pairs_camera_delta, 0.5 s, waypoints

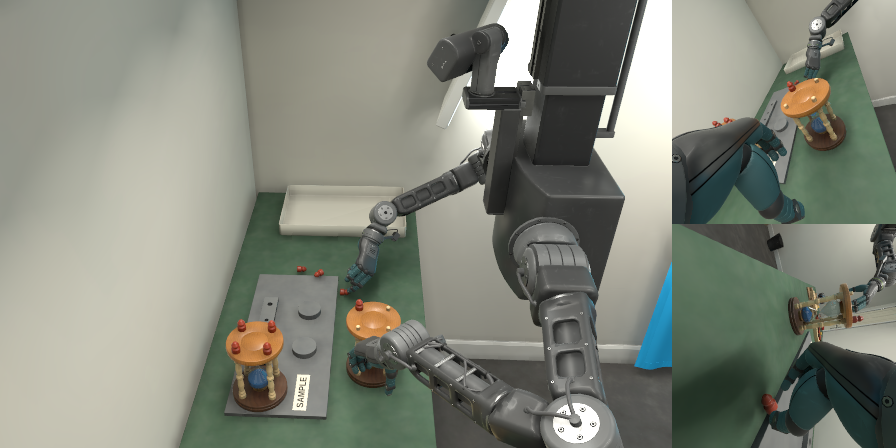R 40 172 1795, -62 69 37, 12 55 -83, 19, tips 15 23 124, 15 70 125, 6 44 74, -10 40 66. L 87 326 1321, 1 82 57, 53 48 -70, 66, tips 15 -7 124, 21 -87 126, 4 -88 125, -12 -88 122. Base. Camera 1184, -1 -83 -56

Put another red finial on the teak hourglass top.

R: position x=+3 y=+14 z=+6 rotation rx=-0.6 ry=-0.8 rz=+5.5 grip=-1 thumb thumb_x=+0 thumb_y=+0 thumb_z=+0 index index_x=+0 index_y=-1 index_z=+0 middle middle_x=+0 middle_y=+0 middle_z=+0 ring ring_x=+0 ring_y=+0 ring_z=+0 | L: position x=+0 y=+0 z=+0 rotation rx=+0.0 ry=-0.1 rz=+0.0 grip=+1 thumb thumb_x=+0 thumb_y=+1 thumb_z=+0 index index_x=+1 index_y=+0 index_z=+0 middle middle_x=+0 middle_y=+0 middle_z=+0 ring ring_x=+0 ring_y=+0 ring_z=+0
